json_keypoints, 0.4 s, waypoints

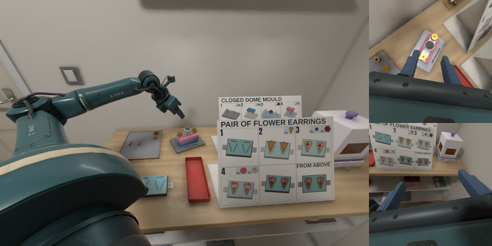R 299 -342 1128, 77 54 -34, 63 -67 38, 110. L 465 463 1009, 60 -4 -80, -6 -100 0, 46. Base. Head 44 31. Camera 94 63 1285, 62 60 -51, 70 -72 0
{"right": {"points": [206.2, -406.6, 1168.1, 257.6, -298.4, 1102.8, 340.1, -385.8, 1152.3]}, "left": {"points": [393.0, 466.9, 1104.7, 462.8, 429.6, 1008.6, 466.8, 495.5, 1008.7]}, "base": [0.0, 0.0, 0.000], "head": [0.769, 0.540]}

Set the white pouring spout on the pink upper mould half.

{"done": true}
